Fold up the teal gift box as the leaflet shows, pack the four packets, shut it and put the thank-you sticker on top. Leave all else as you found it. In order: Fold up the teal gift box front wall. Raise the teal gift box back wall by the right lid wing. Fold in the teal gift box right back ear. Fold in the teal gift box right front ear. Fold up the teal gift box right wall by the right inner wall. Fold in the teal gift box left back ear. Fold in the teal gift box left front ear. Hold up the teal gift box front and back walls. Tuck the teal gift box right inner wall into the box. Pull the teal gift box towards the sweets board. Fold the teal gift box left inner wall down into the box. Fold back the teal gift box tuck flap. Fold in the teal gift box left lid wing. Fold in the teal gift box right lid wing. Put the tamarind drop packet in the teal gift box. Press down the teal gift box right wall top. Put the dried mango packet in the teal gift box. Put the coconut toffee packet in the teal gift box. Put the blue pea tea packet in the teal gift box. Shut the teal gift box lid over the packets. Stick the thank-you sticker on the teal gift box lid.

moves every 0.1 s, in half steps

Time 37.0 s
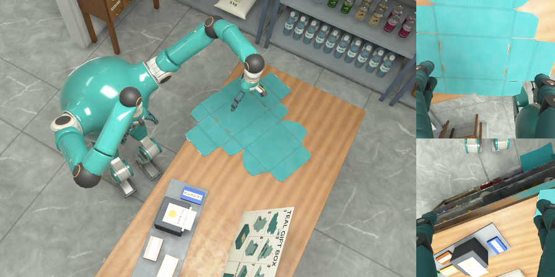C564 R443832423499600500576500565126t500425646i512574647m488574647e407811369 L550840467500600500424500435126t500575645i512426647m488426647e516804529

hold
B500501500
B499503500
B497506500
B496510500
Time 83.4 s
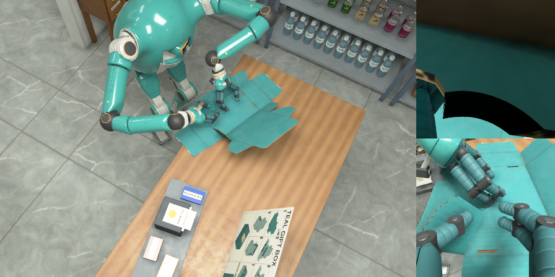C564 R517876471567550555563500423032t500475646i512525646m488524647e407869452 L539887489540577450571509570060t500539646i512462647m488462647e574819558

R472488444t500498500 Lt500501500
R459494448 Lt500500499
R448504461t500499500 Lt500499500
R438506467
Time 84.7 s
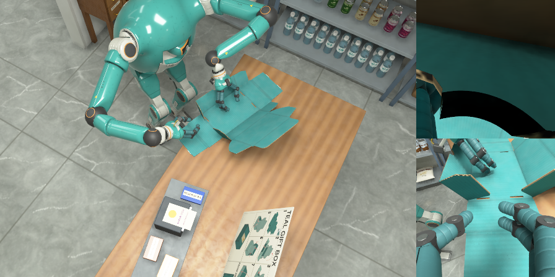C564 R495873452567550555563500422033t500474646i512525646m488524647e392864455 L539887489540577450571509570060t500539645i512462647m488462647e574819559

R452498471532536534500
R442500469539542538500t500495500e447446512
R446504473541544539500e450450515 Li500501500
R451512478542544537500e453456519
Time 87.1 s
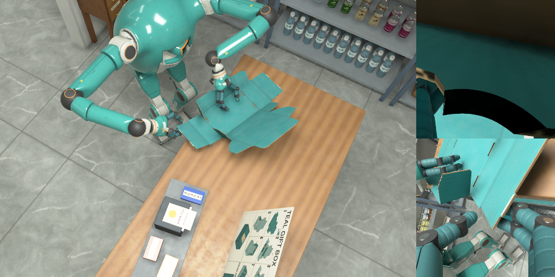C564 R481876453572558538494561421028t500478644i512524646m488522645e372843462 L539887489540577450571509570060t500539646i512462647m488462647e574818558

R503474508448450465500 Li500501500
R506472505445446461500
R513472506442444460500i500498500
R526482515444448461500
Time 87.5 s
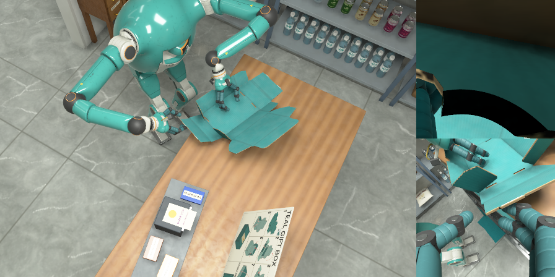C564 R482870455572555542534526409034t500475645i512528647m488524646e374850461 L539887489539577450571509570060t500539645i512462647m488462647e574818559

R541496521449452463500i500497499
R555506519456458471500i500497499
R566510511464466478500i500497499
R568516507471472481500
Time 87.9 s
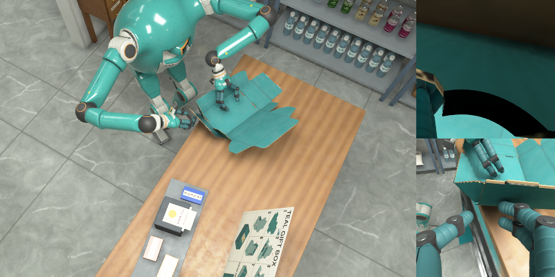C564 R491869459570554547563482425032t500475645i512524646m488524646e385861457 L539887489540577450571509570060t500539645i512462646m488462647e574818558

R564524503477478484500 Li500502500
R560528501485488490500i500501501
R556528499i500502501
R552518499i500503501e544508488 Lt500498501
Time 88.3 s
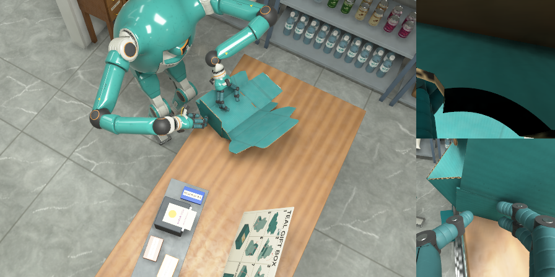C564 R506875460569554548570465438031t500475645i512522646m488524646e398867454 L539887489540577450571509570060t500539645i512462646m488462647e574818558

R547506501
R539502506i500504501
R531504513
R525508517i500506502
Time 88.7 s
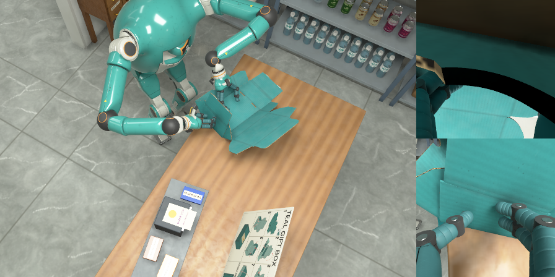C564 R513876461569554548570466437031t500475645i512521645m488524646e405868452 L539887489540577450570509570060t500539646i512462646m488462647e574819558

R522508518i500507502
R520508514i500508502
R513506509i500508503 Lt500498500
Ri500504501
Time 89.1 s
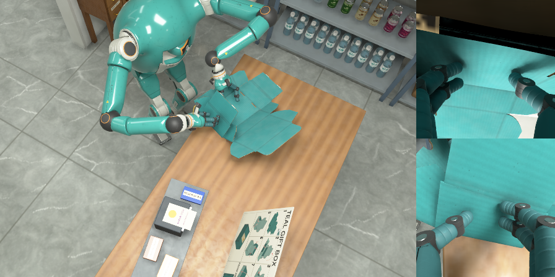C564 R517877464569554548570465438034t500475645i512527647m488524646e407869452 L539887489540577450570509570060t500539646i512462646m488462647e574819558

R507504504t500500501i500498500
Rt500501500i500496498m500499500
R504502502t500505499i500493498m500496499
R489496490t500500501i500498499m500500501
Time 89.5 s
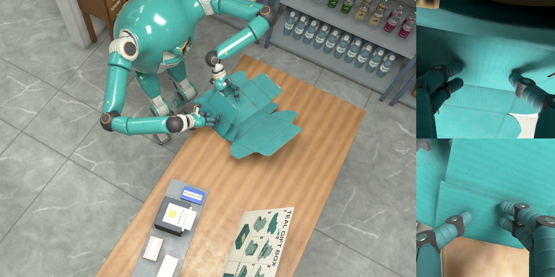C564 R517877464569554548570465438032t500475645i512524646m488523646e408869452 L539887489540577450571509570060t500539646i512462646m488462647e574819558

R471490478t500499501
R451492478i500502501m500502501
R437496484m500501500
R413492477505502503500
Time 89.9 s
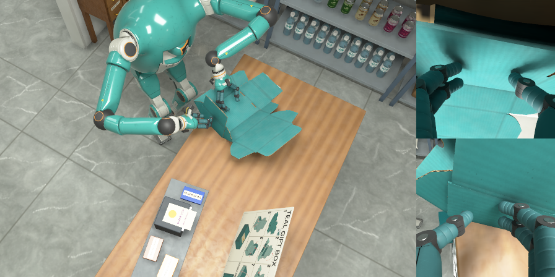C564 R507875460570554548570465437033t500475646i512525647m488524647e399867454 L539887489540577450571509570060t500539645i512462646m488462647e574819558

R401486470506506505500e413468521 Li500502501
R435488478504504504500e444472514
R479496492
hold
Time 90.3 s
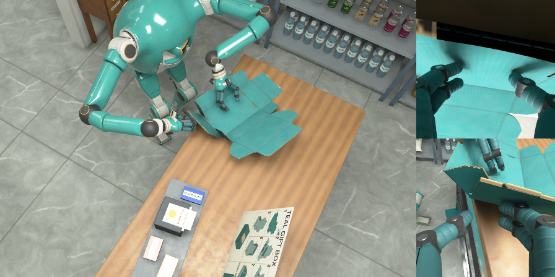C564 R493873456570554547569469434033t500475646i512525647m488525647e386863456 L539887489540577450571509570060t500539646i512462647m488462647e574819559

Li500502500
hold
R495498497t500496500i500503500m500504500 L502508501
R460484487t500488500i500512500m500512500 L494472513504498504500
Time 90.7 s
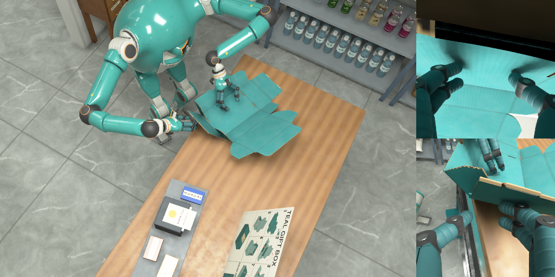C564 R493873456570554548569469434033t500474646i512525647m488525647e386862456 L539887489539577450571509570060t500539645i512462647m488462647e574819559

R424468478t500487500i500513500m500513500 L485428526509500509500e497448528
R419448479491498500500 L478398536514500512500t500501500i500500499
R439436487477492502500 L477400542518498518500t500496500i500505500m500504500
R484428505454484506500 L489412539513488527500t500488500i500512500m500512500
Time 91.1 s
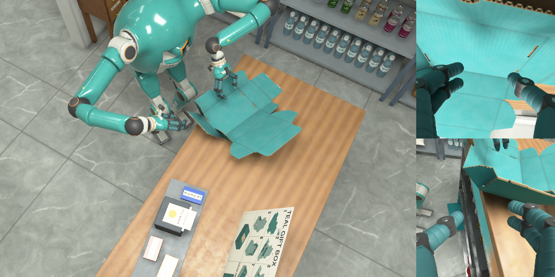C564 R479864452569556545569465437058t500462646i512537647m488537647e376853460 L535872495534583457570508571058t500538646i512464646m488462647e574807566

R525428526436478508500 L507428535504478536500m500512500
R548448547426472510500 L532462521491462545500t500497499i500502499m500503499
R557472560424470513500 L553492506480450553500t500489497i500508498m500509498e542526581
R564492568427468517500 L564506498478444556500t500497500i500502500m500502500
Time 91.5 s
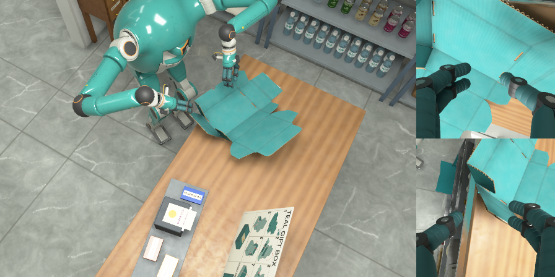C564 R486852461557580520582447478060t500461646i512538647m488538647e388842454 L540860501515590459542532585036t500527645i512474646m488473646e581808581

R571504572429466520500 L565506499480444557500t500490498i500508499m500507499
R578514573435464523500 L565508499482444558500t500503501i500499501m500500501
R580518572441464524500 L564508498486446560500
R584520569446466527500e663440510 L564508498489448562500
